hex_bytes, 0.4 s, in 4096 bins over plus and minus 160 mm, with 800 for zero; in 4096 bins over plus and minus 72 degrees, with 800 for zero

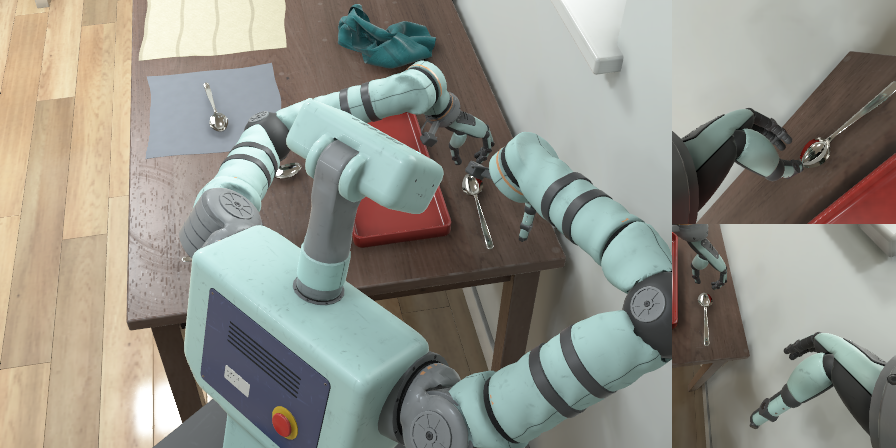R 267 964 919, 0 100 0, 70 0 72, 81, tips 13 -10 103, 18 89 104, 3 90 105. L 197 1117 1223, -1 100 4, -99 0 -15, 25, tips 13 -20 105, 18 -58 105, 4 -58 105. Base. Camera 1192, -3 72 69, 100 5 0

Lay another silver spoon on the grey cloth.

7FB8008018008008000008008008008008008008008008008C073997C7F3802800AFA800800800800800800800800800800800800
